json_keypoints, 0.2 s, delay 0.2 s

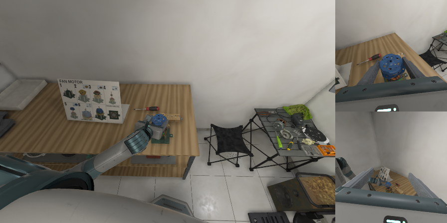R 442 -312 1435, 35 93 -7, 89 -36 -27, 128. L 529 189 1038, 84 -4 -54, -4 -100 1, 82. Base. Head 16 51. Camera 127 20 1643, 61 18 -77, 28 -96 0
{"right": {"points": [400.0, -424.0, 1443.2, 375.9, -285.5, 1454.8, 508.3, -338.3, 1414.9]}, "left": {"points": [428.4, 194.2, 1102.3, 527.2, 138.4, 1038.0, 531.6, 240.5, 1037.4]}, "base": [0.0, 0.0, 0.000], "head": [0.283, 0.883]}

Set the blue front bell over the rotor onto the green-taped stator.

{"right": {"points": [399.9, -424.1, 1443.3, 375.9, -285.6, 1454.7, 508.3, -338.4, 1415.0]}, "left": {"points": [428.3, 194.1, 1089.5, 527.3, 143.4, 1025.1, 531.3, 235.5, 1024.6]}, "head": [0.285, 0.883]}
